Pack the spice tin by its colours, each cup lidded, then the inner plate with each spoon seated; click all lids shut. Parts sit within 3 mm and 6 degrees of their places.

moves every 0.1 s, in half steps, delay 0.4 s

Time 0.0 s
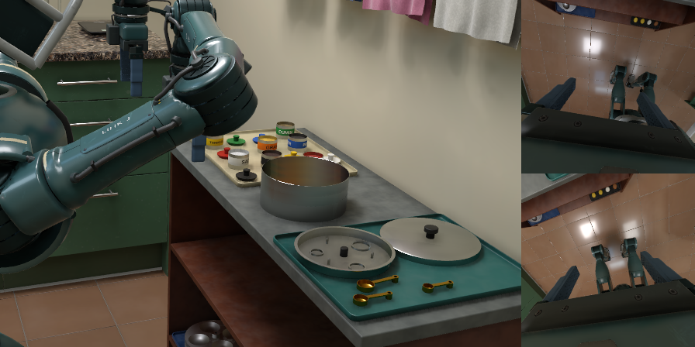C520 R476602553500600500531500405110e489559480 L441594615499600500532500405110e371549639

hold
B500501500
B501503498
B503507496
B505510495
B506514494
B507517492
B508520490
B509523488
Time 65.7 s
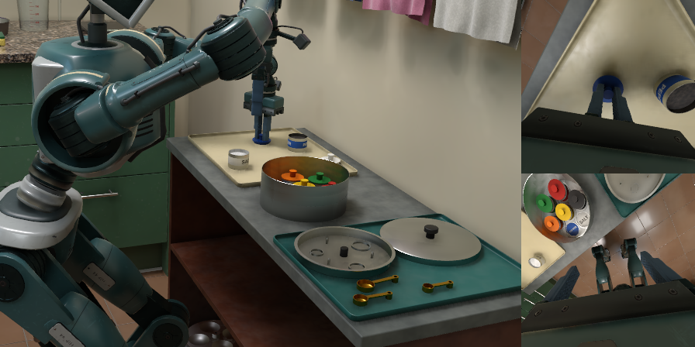C520 R505602625500600500498500400110e492558553 L510666770500600500578500437016e437600759

L588468462e587498479
L574490469e573500477
L552504476
L527506488
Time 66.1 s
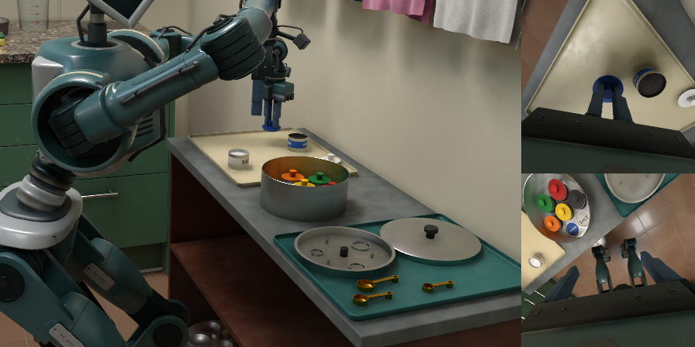C520 R505602625500600500498500400110e492558553 L519654766500600500578500437016e444600758

hold
hold
hold
hold
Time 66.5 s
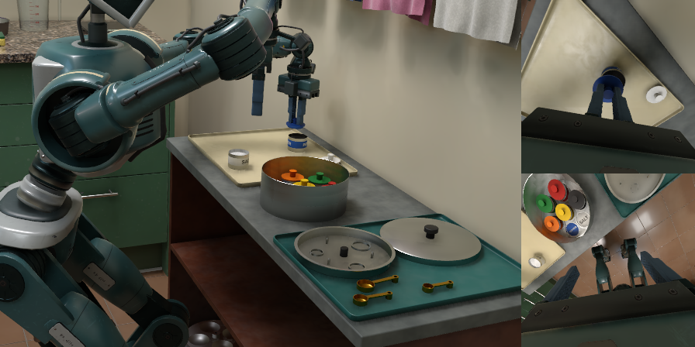C520 R505602625500600500498500400110e492558553 L534650759499600500578501438016e460599754

L500520500
L499540497
L499544497
L500536500
L500534500
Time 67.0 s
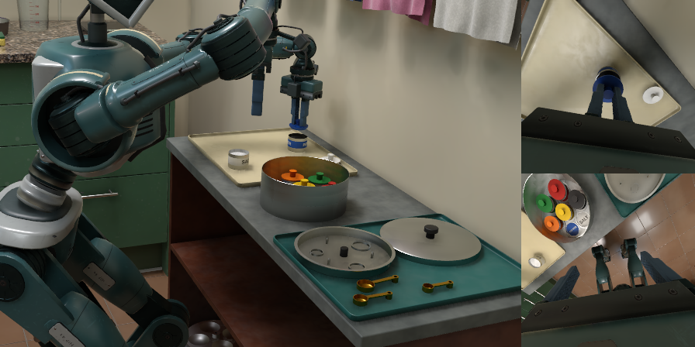C520 R505602625500600500498500400110e492558553 L535651758500600500578500437016e461600753

L500538500
L500540500
L500536500
L500516500
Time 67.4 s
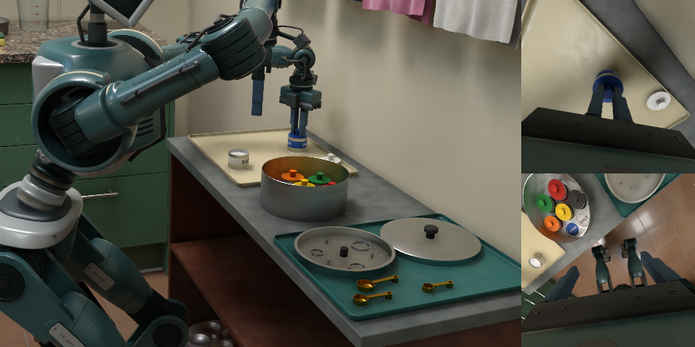C520 R505602625500600500498500400110e492558553 L535658758500600500578500437016e460602753

L500490500
L498460499
L498436499
L498452499
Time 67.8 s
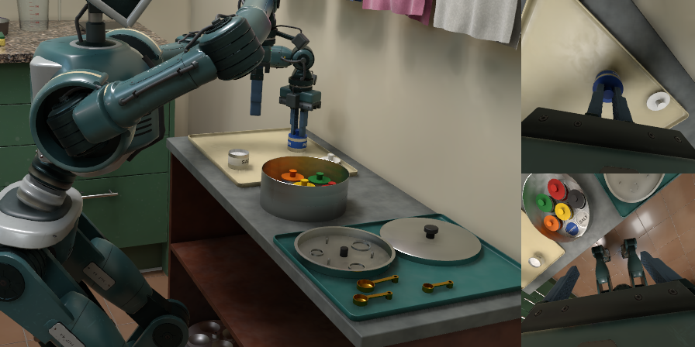C520 R504602625500600501498501400110e492558553 L535658758501600500578500438016e460602753

L500482500
hold
hold
L497474486
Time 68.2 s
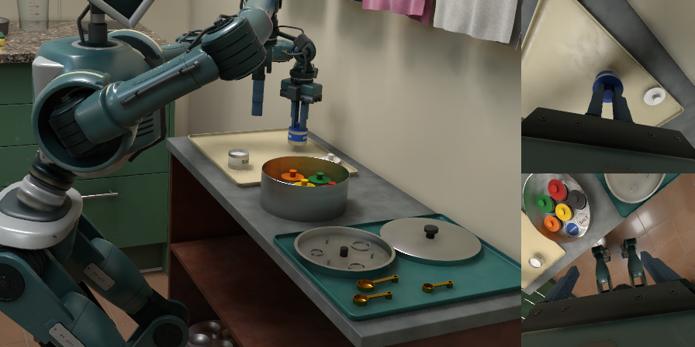C520 R505602625500600500498500400110e492558553 L535653758500600500578500437016e460600753

L495452467
L489448439
L485462413
L484474400
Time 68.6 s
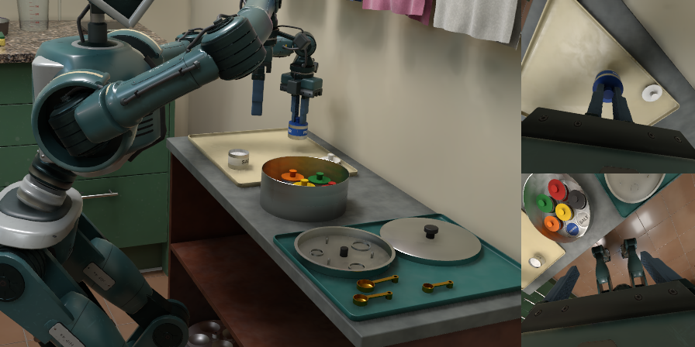C520 R505602625500600500498500400110e492558553 L535649758500600500578500437016e460600753

L482484394
L482488394e509492493
L482490394
L483490393
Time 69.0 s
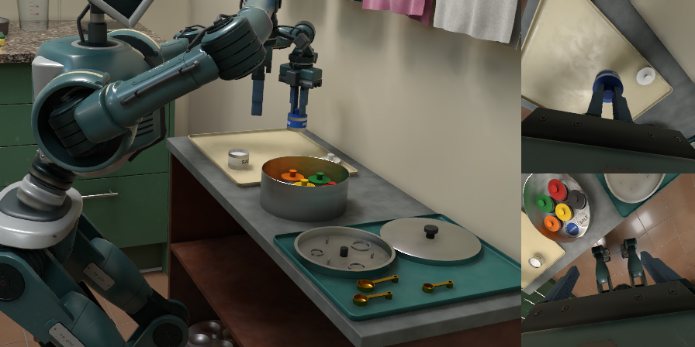C520 R505602625500600500498500400110e492558553 L533640746500600501578500437016e459598754

L483490393
L482490394
L483488397
L484488395
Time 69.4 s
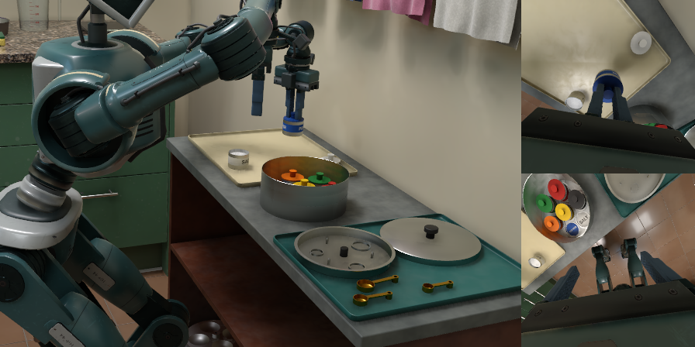C520 R505602625500600500498500400110e492558553 L530637727500600501578500438016e462597753

L484490395e553486464
L482490394
L482490394
L483494397
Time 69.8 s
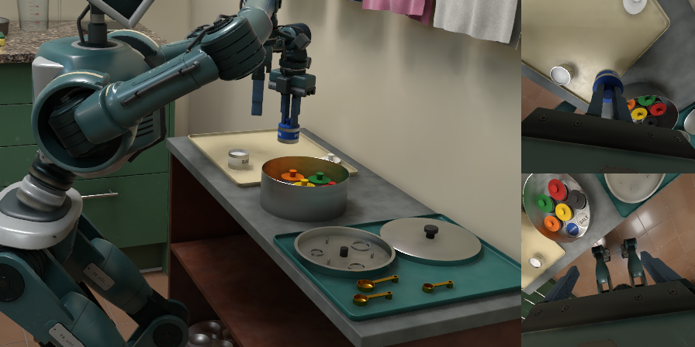C520 R505602625500600500498500400110e492558553 L525634701500600500578500437016e470596749

L484502402
L487514425
L493522451
L497516477
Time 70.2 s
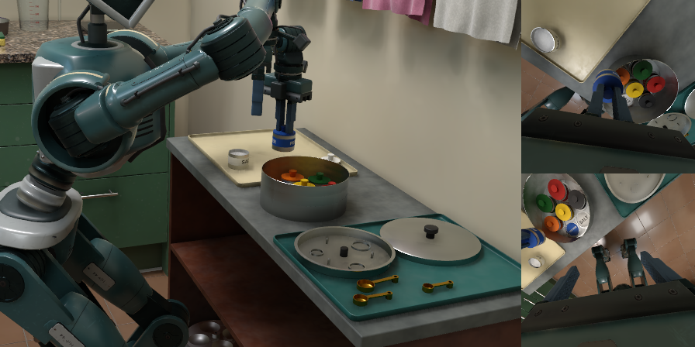C520 R505602625500600500498500400110e492558553 L522632681500600500578500438016e481594740

hold
hold
hold
L502526501
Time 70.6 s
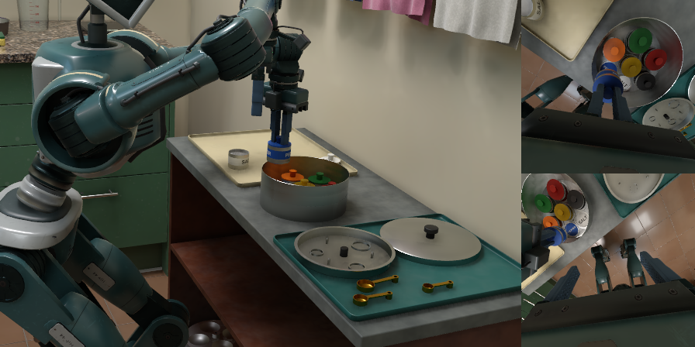C520 R505602625500600500498500400108e492558552 L518634662500600498578499437016e490594731

L502552501
L502578505
L503588503
L501576503e507518490
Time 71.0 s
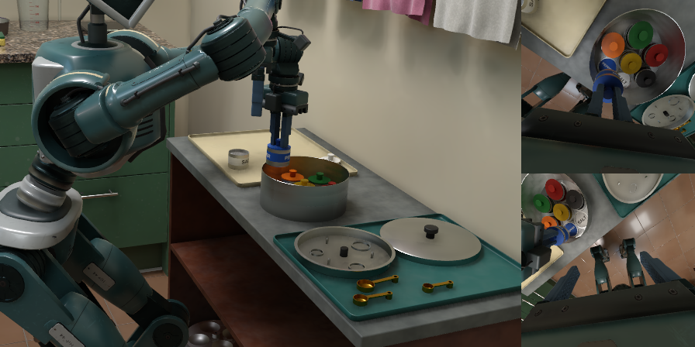C520 R505602624500600499498499400108e492558552 L518635661499600495578498437016e490595731

L500552500503500499500e501512498
L501536503e496516505
L499526502e497516503
L501512503
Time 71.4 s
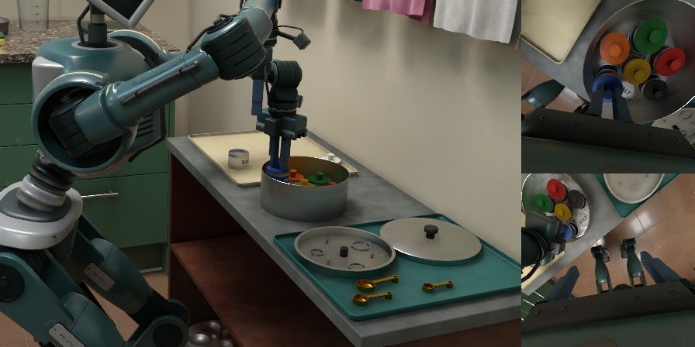C520 R505602625500600500498500400110e492558553 L519651661500600500578500437016e490601731

L500506500
hold
hold
L500502500500500500511
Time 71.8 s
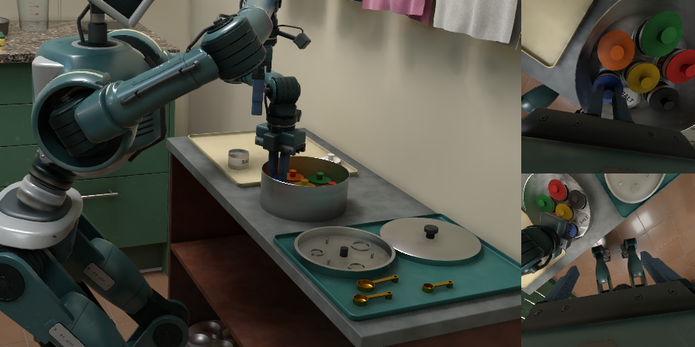C520 R505602625500600500498500400110e492558553 L518658661500600500578500437016e490604731

hold
hold
L499502502
hold
hold
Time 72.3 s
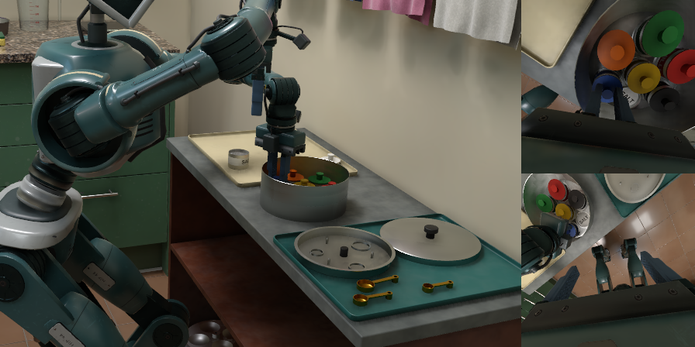C520 R505602625500600500498500400110e492558553 L519658661500600500578500438026e490604731

L501472507
L506442516
L519428537
L532434562
L542460584
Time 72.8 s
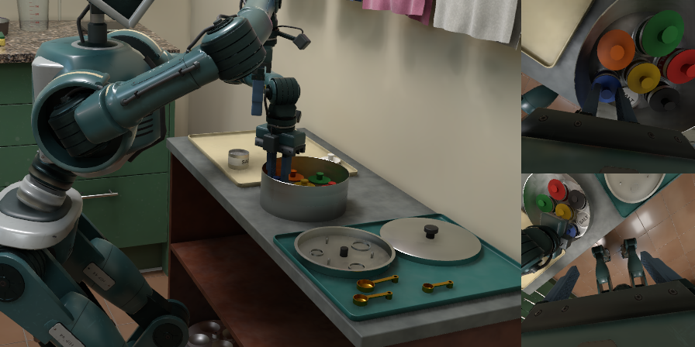C520 R505602625500600500498500400110e492558553 L518657661500600500578500437027e490604731

L547486594
L550504597
L551510598500500500500
L551512598
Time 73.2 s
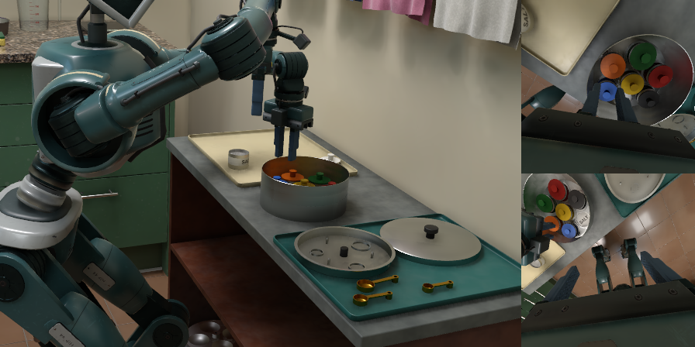C520 R505602625500600500498500400110e492558553 L523645669500600500578500437027e487598734

L550512597
L550512597
L550512597e496496505
L550514596
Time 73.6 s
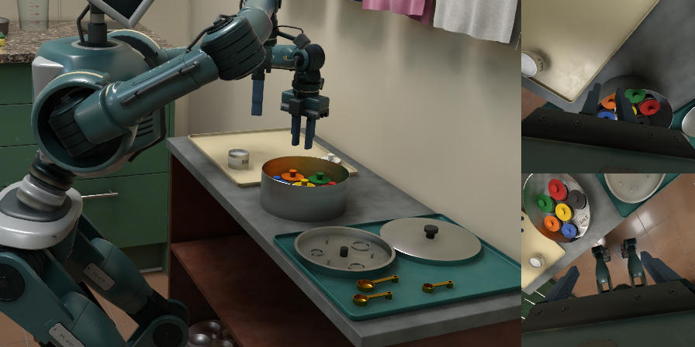C520 R505602625500600500498500400110e492558553 L535644692500600500578500438027e480599741

L550516596
L549528593
L544538584
L531544559
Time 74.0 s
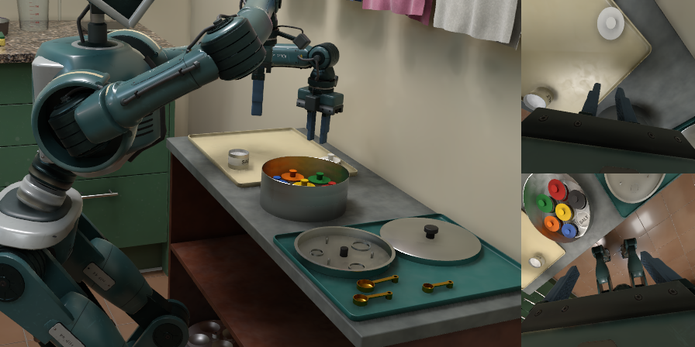C520 R505602625500600500498500400110e492558553 L545647713500600500578500438027e477599743

L518544529
L509530510
hold
hold
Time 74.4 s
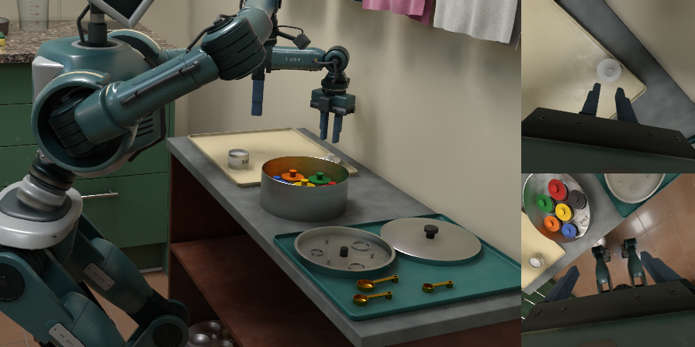C520 R505602625500600500498500400110e492558553 L555654732499600500578500438027e480600741

hold
L499518497
L500534496
L499540497
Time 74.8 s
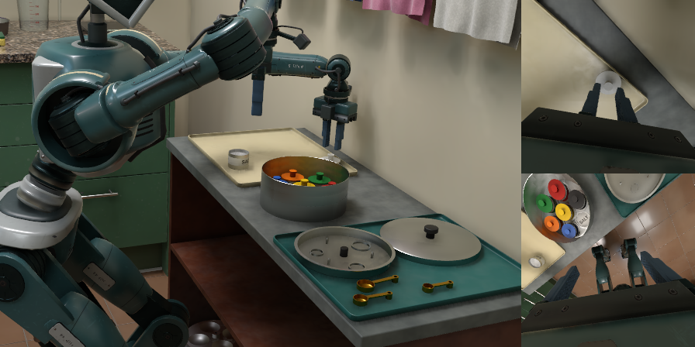C520 R505602625500600500498500400110e492558553 L557659734500600500578500437027e482603739

L500534500
L500520500
hold
hold
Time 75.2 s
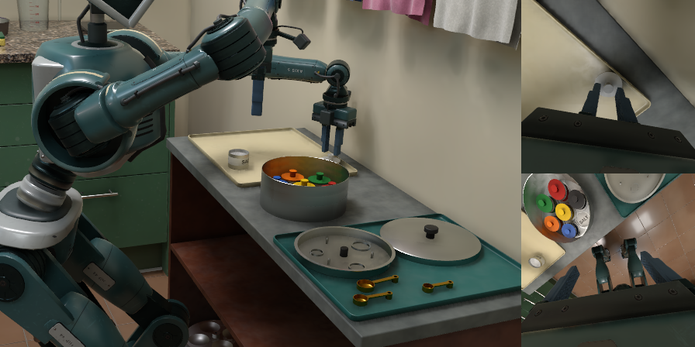C520 R505602625500600500498500400110e492558553 L557663733500600500578500437027e482604739

L500500500500500500473
hold
hold
hold
hold
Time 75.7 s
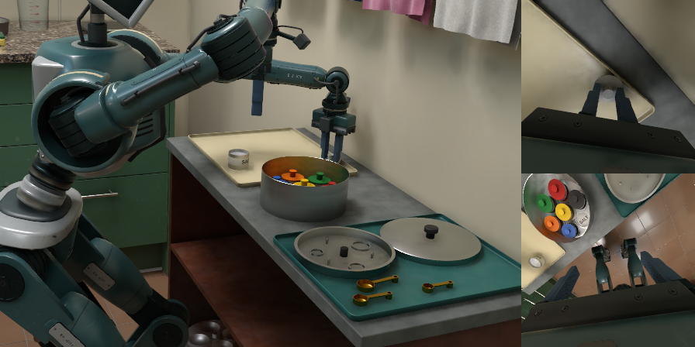C520 R505602625500600500498500400110e492558553 L557667733500600500578500437027e482606739

hold
L481482494
L457464488
L432458482
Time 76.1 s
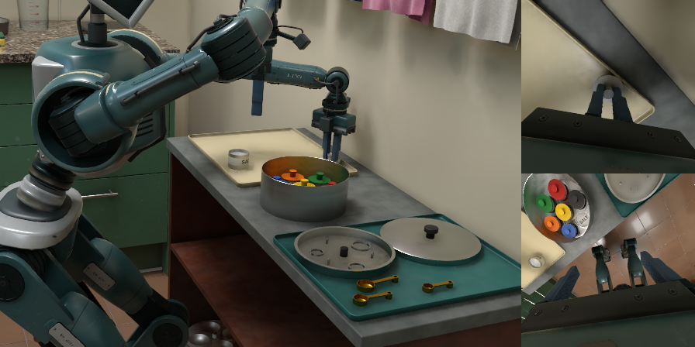C520 R505602625500600500498500400110e492558553 L557667733500600500578500437016e482606739

L415466474
L403474472
L399478472
L399480472
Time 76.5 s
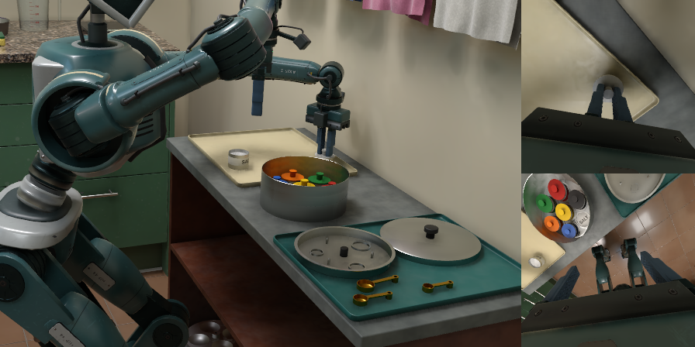C520 R505602625500600500498500400110e492558553 L552663732500600501578500437016e478604743

L402480471
L402480471
L400482470
L402484471
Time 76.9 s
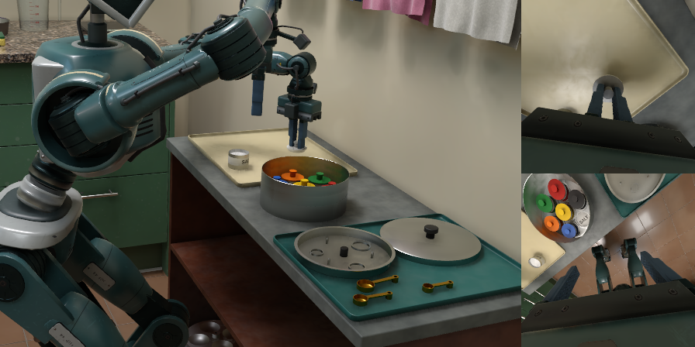C520 R505602625500600500498500400110e492558553 L533657727501600501578500438016e462602753

L407488473
L424498478
L446506483
L473506491
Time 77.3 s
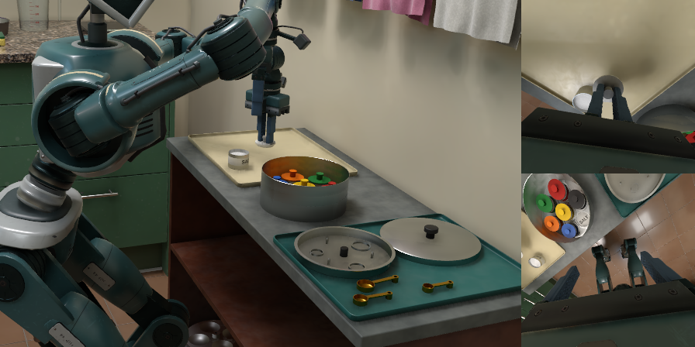C520 R505602625500600500498500400110e492558553 L509652720501600501578500438016e446600758

hold
L500500500
hold
hold
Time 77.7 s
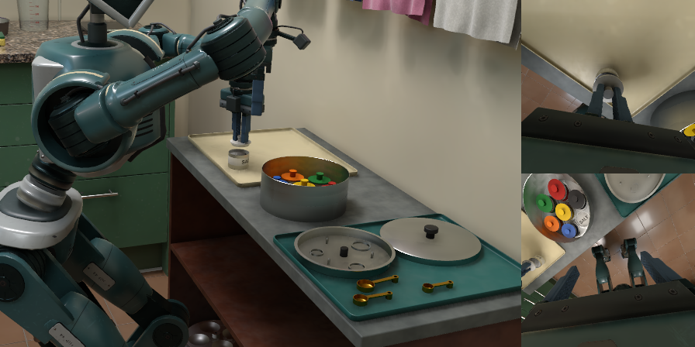C520 R505602625500600500498500400110e492558553 L495651716500600501578500437016e434598760

hold
L503518499
L503534499
L503538499
L500532500
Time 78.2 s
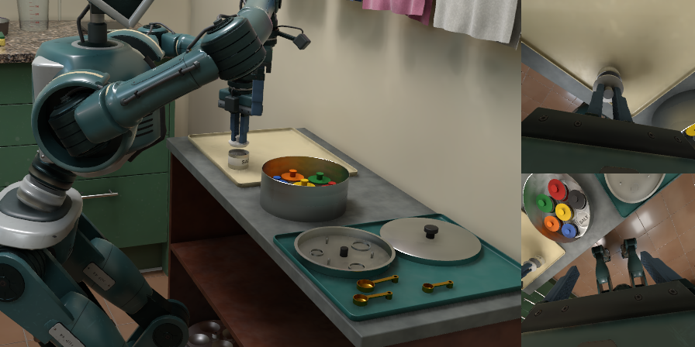C520 R505602625500600500498500400110e492558553 L495651716500600500578500438016e433598760

L500530500
L498534499
L498536499
L498532499
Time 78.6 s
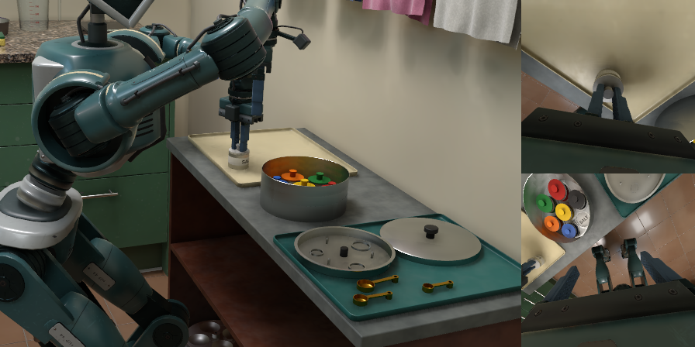C520 R505602625500600500498500400110e492558553 L495657716500600500578500437016e434598760

L498514499
L498490499
L498464499
L498444499
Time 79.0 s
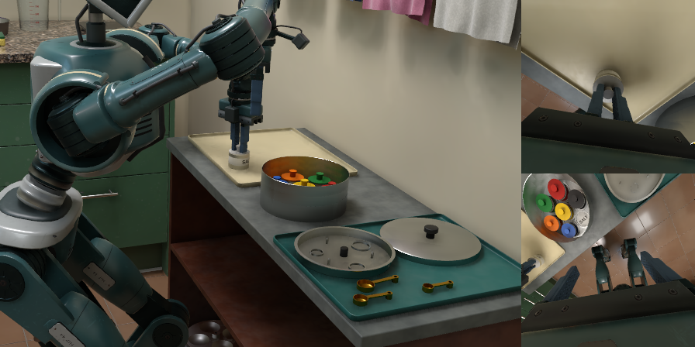C520 R504602625500600501498501400110e492558553 L495658716501600501578500438016e434598760

L498458499
hold
L500498500
hold
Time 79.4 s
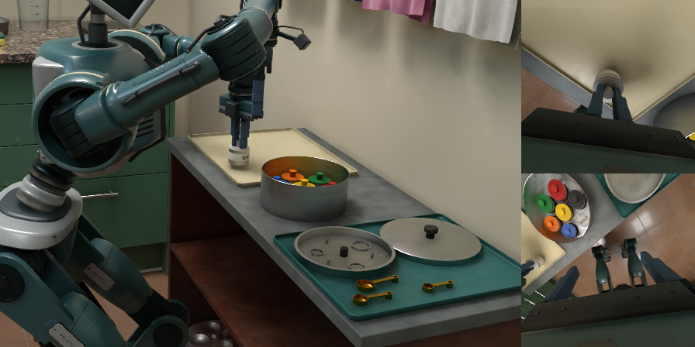C520 R505602625500600500498500400110e492558553 L495653716500600500578500437016e434598760

L501494498
L504470491
L509446480
L521438452
Re500500500 L533446427e594494484
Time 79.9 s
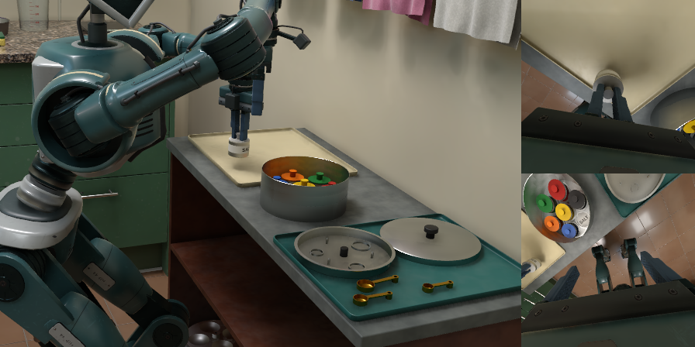C520 R505602625500600500498500400110e492558553 L495649716500600500578500438016e434598760

L541462409e611488474
L543476401e616488463
L543488399e615492451
L543490399e607490444
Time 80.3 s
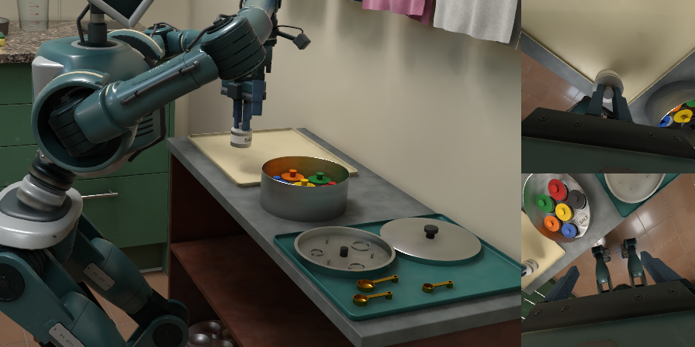C520 R505602625500600500498500400110e492558553 L497640711500600500578500438016e441598759

L543490399e599488438
L543490399
L545490400
L543492399
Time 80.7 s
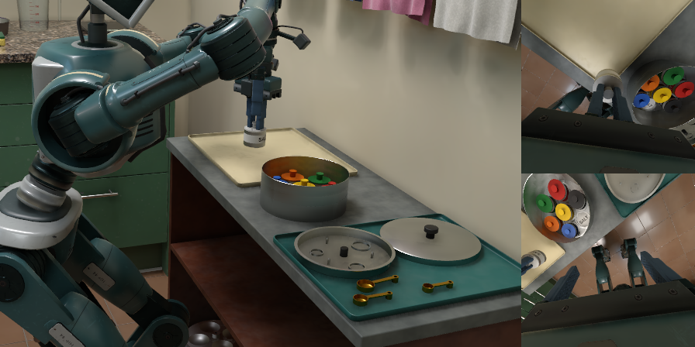C520 R505602625500600500498500400110e492558553 L506634690500600501578501438016e465596751

L543496401
L540498402
L530506419
L520514439
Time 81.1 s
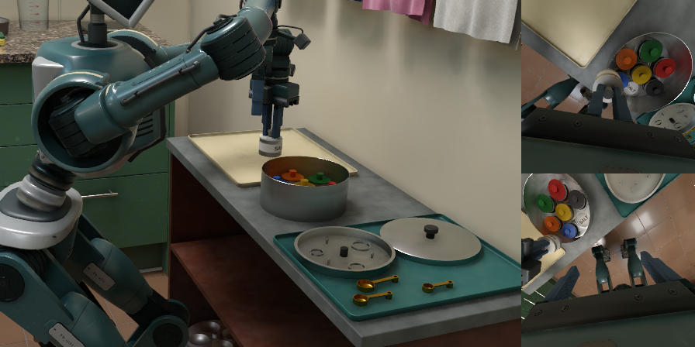C520 R505602625500600500498500400110e492558553 L515632669500600500578500438016e485593736

R499500502500500500500 L494496513506498502500
hold
R503500499
hold
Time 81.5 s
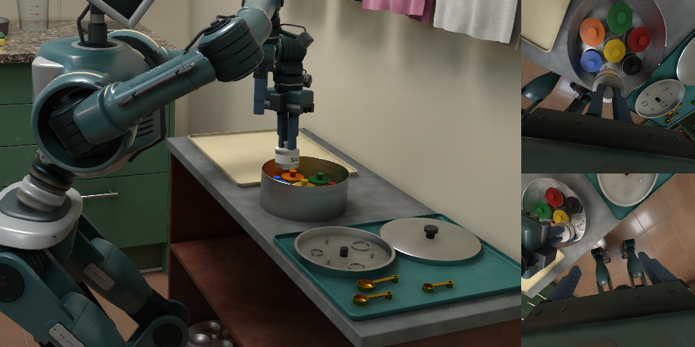C520 R506600621501600500494500400102e491558549 L523633651505599486571487431016e493596727

hold
hold
hold
R500504474
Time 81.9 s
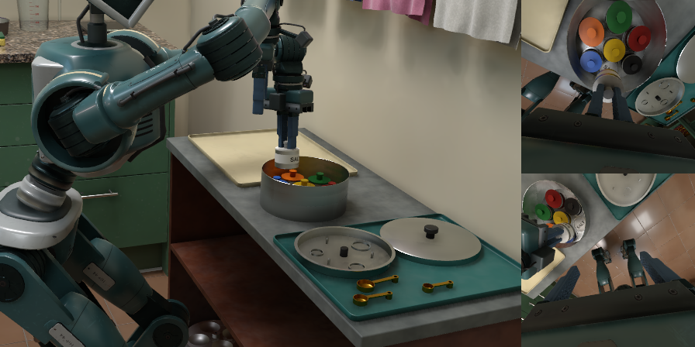C520 R506600621501600500492500400108e491558549 L523633653504599485571487431016e492596728

R503504442
R507506412
R509510399
R513518394e467530410
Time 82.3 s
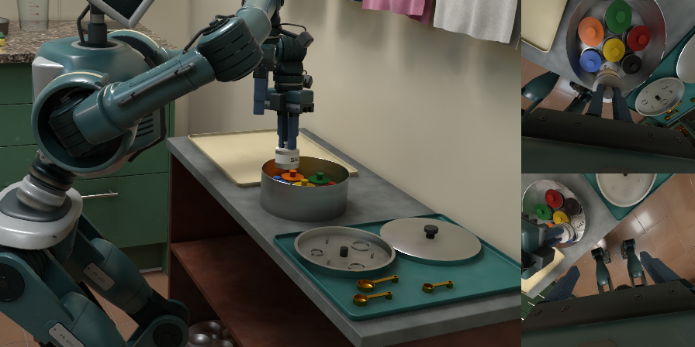C520 R506600621501600500493500400108e491558549 L523633653504599485571487431016e492596728

R516528396e465534415
R521538400e465540424
R525548406e465544430
R528554410
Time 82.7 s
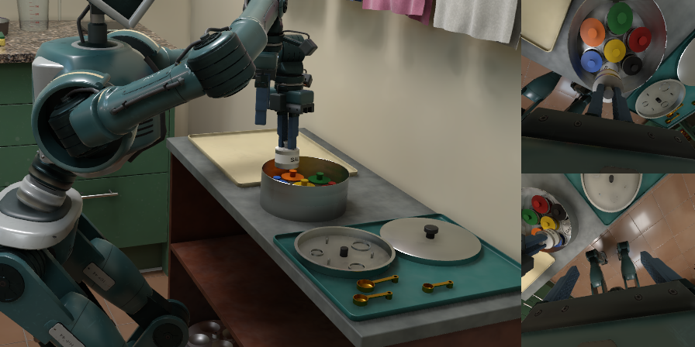C520 R507601605501600500494500400110e488562534 L522633653504599488572489431016e493595727

R529554412
R529556412
R527554418
R522544433
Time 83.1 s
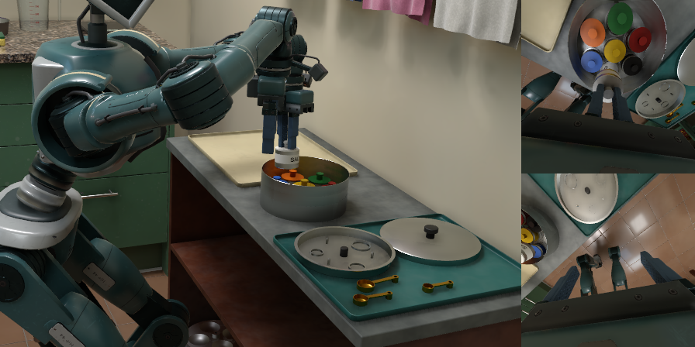C520 R510608586501600500494500400110e480571517 L522633653504599488572489431016e493595727

R517532451
R509516473
hold
hold
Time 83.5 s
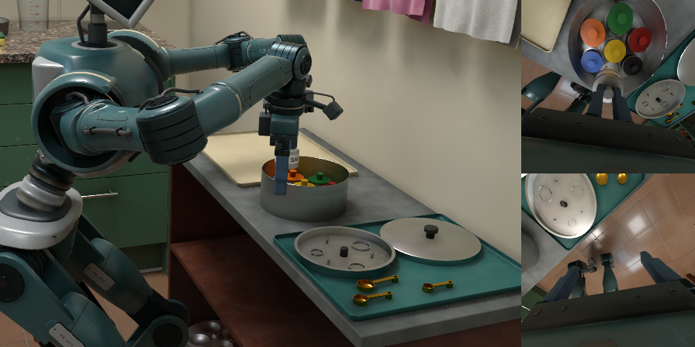C520 R517621565501600500494500400110e472581506 L522633653504599488572489431016e493595727

hold
hold
L504504486508494501500
L507508473514488504500
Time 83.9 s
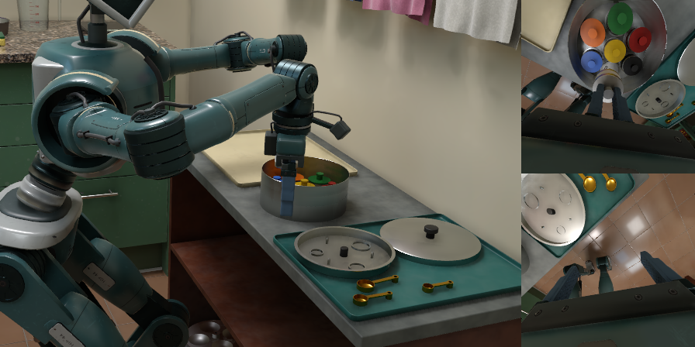C520 R519626558501600500494500400110e469584504 L522633653504599488572489431016e493595727

L508508466517488507500
L507508473513490506500
L504504485508494501500
hold
